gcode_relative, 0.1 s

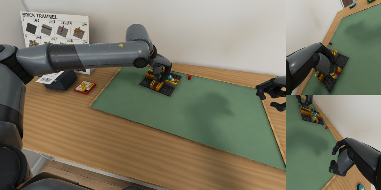R 500 -333 123, 0 0 -100, 90 43 0, 8, tips 17 29 108, 25 63 109, 6 44 75, -13 40 66. L 568 47 94, -1 0 -100, -70 71 1, 8, tips 17 -34 123, 24 -58 124, 6 -59 124, -13 -42 58. Base. Camera 127 19 457, 66 16 -73, 24 -97 0

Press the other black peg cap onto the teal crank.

T1 G91 G1 X0.0 Y0.0 Z0.0 A0.0 B0.0 C0.0 S8.0
T2 G91 G1 X19.3 Y-11.2 Z-1.3 A0.1 B0.1 C5.1 S0.0
